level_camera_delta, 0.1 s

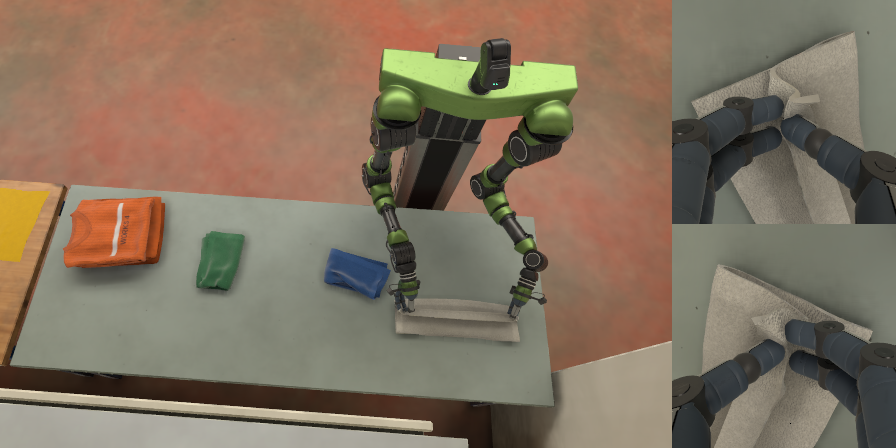R 284 1752 427, -5 89 -46, -41 40 82, 1, tips 0 -8 142, 12 9 145, -12 10 144. L 698 1752 404, -6 89 -45, -48 -42 -77, 0, tips 0 7 142, 12 -9 145, -12 -8 144. Base. Camera 2599, 1 91 40, 100 -2 0

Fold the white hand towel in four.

R499494495510500499521t500484504i500514502m500513502 L501494496511500499518t500516503i500487502m500487502 B500500500
